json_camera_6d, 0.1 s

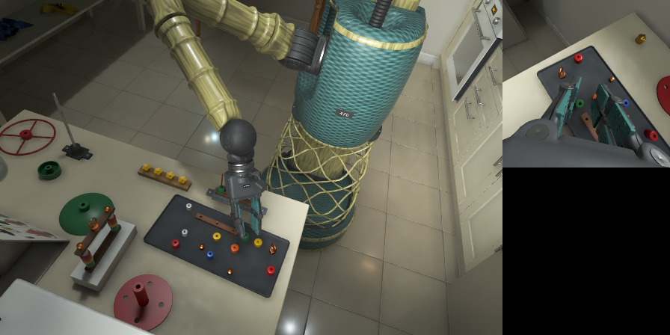R -9 150 849, 9 96 27, -94 18 -29, 30. Base. Camera 818, 11 -65 -75
{"arm": {"position": [-0.009, 0.150, 0.849], "rotation": [0.326, 0.228, -0.917, -0.940, 0.176, -0.291], "gripper": 0.030}, "base": [0.000, 0.000, 0.000]}

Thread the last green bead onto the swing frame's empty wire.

{"arm": {"position": [-0.005, 0.153, 0.851], "rotation": [0.332, 0.227, -0.916, -0.938, 0.182, -0.295], "gripper": 0.030}, "base": [0.000, 0.000, 0.000]}
